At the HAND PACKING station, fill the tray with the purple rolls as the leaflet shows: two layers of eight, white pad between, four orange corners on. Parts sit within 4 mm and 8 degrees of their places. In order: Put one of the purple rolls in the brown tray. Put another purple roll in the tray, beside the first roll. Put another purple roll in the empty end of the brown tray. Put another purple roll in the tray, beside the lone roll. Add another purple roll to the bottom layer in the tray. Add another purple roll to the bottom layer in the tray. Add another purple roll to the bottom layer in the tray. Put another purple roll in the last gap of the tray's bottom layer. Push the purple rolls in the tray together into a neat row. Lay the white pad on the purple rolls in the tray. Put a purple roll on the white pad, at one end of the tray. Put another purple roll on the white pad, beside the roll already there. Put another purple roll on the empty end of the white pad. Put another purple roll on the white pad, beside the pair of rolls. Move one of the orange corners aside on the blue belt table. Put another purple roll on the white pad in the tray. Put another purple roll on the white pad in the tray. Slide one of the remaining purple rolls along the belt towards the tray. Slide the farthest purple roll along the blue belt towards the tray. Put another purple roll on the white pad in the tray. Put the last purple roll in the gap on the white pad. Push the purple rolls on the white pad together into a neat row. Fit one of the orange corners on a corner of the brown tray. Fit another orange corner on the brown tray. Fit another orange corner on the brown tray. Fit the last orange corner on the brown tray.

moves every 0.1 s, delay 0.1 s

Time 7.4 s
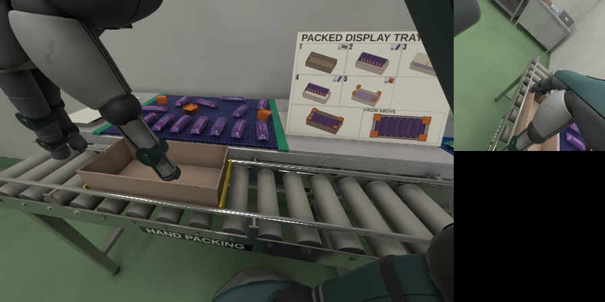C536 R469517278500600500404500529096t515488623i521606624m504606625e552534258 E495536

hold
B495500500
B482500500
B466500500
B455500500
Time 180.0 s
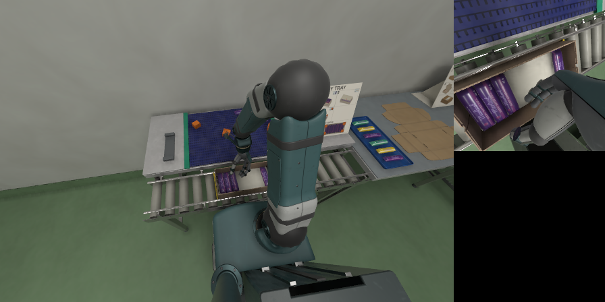C556 R508665334456568441574565519050t515514625i521580626m504579625e524536308 E493556

hold
R501500502t500506500i500494500m500494500
R505500510500494504500t500512500i500488500m500488500
R510500519500487508500t500512500i500487500m500488500
R516501529501479512500t500511500m500489500
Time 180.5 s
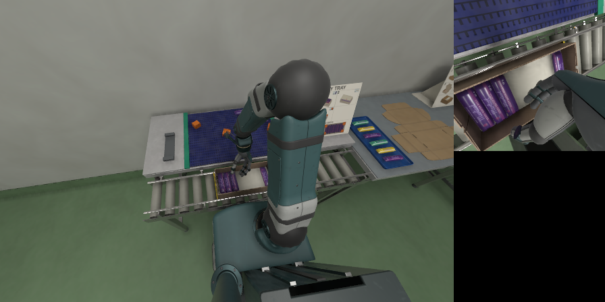C556 R509665336457567439572566522040t515519625i521575626m504574625e525536309 E493556

R521501538502472514500t500504500i500493500m500495500
R523500542503467515500t500504500m500497500
R522499542504463515500t500503499i500496499
R521499542505461514500t501508498i499494498m500497499
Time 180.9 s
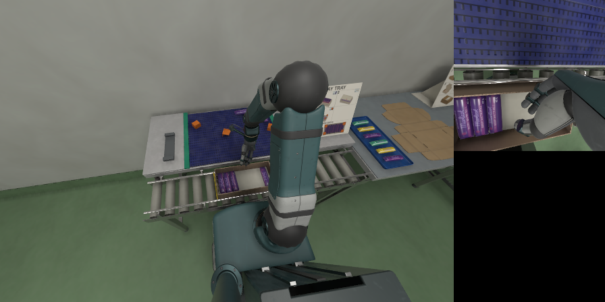C556 R518665350471561426543577547021t515528625i521564626m504564625e530541318 E493556

R521499542505460513500t500501500i500500499m500499500
R521499541505458512500i500502500
R521499540505458511500i500503501m500501500
R522499540505457510500
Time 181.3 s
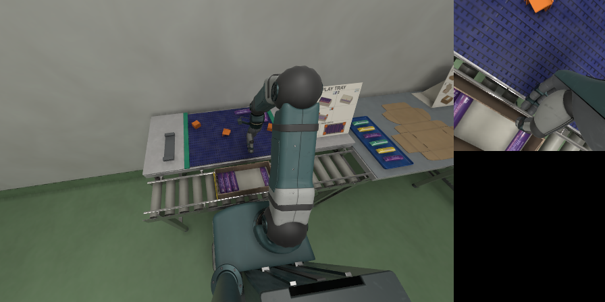C556 R530664369506564423492577563016t515531624i521562625m504563625e533548326 E493556

R522499540506456509500
R522499538506456508500
R522498538506456507500
R523498538506456506500
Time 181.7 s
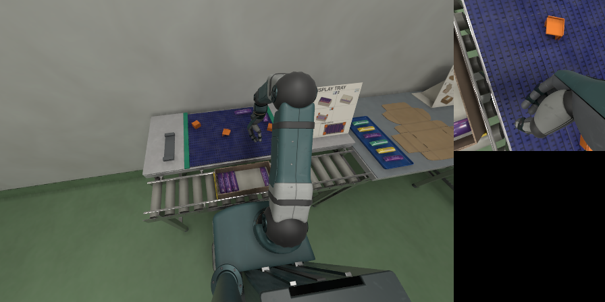C556 R541664387542573445444568548018t515530625i521563625m504563625e536554333 E493556

R524499538506455505500
R524499537505456504500
R525499536505457503500
R525499535506458502500
